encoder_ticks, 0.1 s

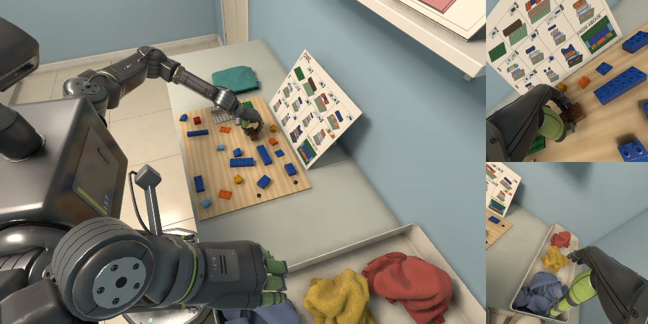R joints 3 124 27 128 -74 64 -128, 371 -261 414, 0 0 -100, 100 0 0, 96, tips 15 -12 123, 21 106 124, 4 106 125, -13 107 122, -28 104 102. L joints 59 67 -83 97 40 -46 62, 514 379 41, 0 0 -100, -98 -19 0, 26, tips 15 -27 123, 23 -68 125, 6 -68 125, -10 -40 62, -21 -39 56. Torso joints 436. Base. Camera 377 -349 820, 7 59 -80, 99 -16 -3
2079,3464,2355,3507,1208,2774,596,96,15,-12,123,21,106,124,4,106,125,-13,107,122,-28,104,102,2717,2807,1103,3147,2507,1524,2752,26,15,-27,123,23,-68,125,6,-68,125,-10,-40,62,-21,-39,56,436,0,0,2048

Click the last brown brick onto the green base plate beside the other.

2080,3464,2355,3507,1208,2775,597,96,15,-12,123,21,106,124,4,106,125,-13,107,122,-28,104,102,2741,2844,1112,3150,2569,1528,2687,11,18,-56,113,22,-51,120,5,-52,119,-10,-40,60,-21,-39,54,436,0,0,2048
